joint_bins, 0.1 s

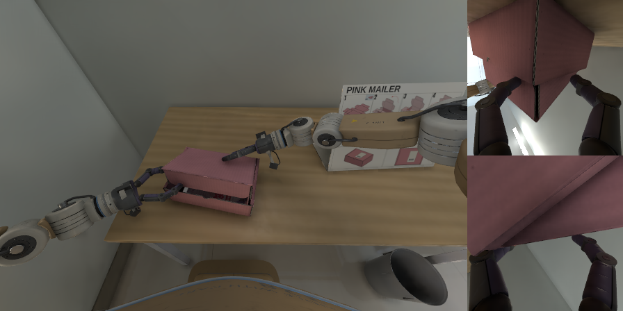R joints 91 24 -121 80 3 32 31, 460 9 88, -2 90 -44, -74 29 61, 82, tips 0 -48 146, 0 50 147. L joints 47 75 -100 123 26 11 -32, 371 189 91, 58 -80 -14, 79 60 -14, 76, tips 0 47 146, 0 -45 147. Torso joints 436. Base. Head 0 49. Camera 105 1 502, 65 0 -76, 0 -100 0

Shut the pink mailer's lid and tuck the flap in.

131 130 125 137 126 119 124 158 128 128 128 128 128 128 128 128 128 128 128 128 128 167 128 128 128 128 127 128 128 128 128 128 128 128
